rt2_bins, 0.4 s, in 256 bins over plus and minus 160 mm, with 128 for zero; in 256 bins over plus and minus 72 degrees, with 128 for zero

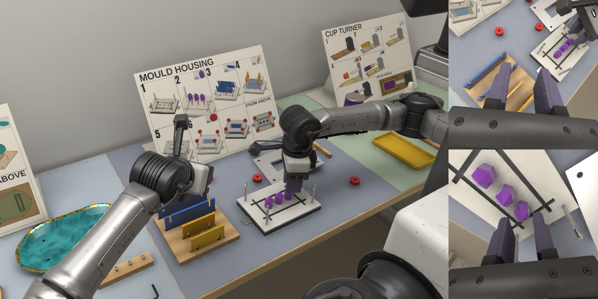R 462 -49 67, 0 0 -100, 86 -51 0, 27. L 478 201 195, 50 -65 -57, -79 -61 0, 33. Base. Camera -74 454 693, 70 -40 -59, -50 -86 -1

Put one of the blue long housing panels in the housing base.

0 140 183 172 149 125 141 190 128 178 128 128 128 128 166 128 128 128
